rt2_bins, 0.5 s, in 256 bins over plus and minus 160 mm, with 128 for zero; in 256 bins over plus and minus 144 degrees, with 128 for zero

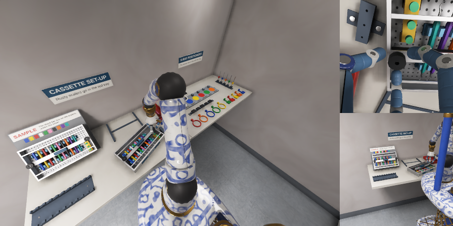R 476 -130 64, 1 0 -100, 18 98 0, 38, tips 0 -26 146, 24 13 146, -24 14 147. Base. Camera 3 99 733, 55 -45 -71, -64 -77 0

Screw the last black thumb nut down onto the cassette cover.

0 128 128 128 128 128 176 213 128 133 128 123 125 128 133 125 128 128 128 128
